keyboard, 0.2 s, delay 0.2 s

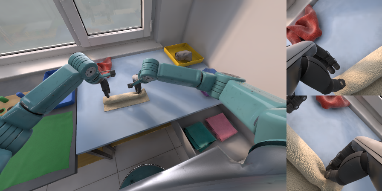R -31 471 373, -1 99 -13, -39 12 91, 0, tips 16 36 124, 20 47 124, 5 49 126. L -191 447 333, 14 95 -28, 27 -31 -91, 24, tips 15 -27 124, 21 -66 126, 4 -66 125. Base. Head -20 54. Camera 1203, 0 81 58, 100 0 0

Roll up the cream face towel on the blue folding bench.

L> f9 s2 i5 j1
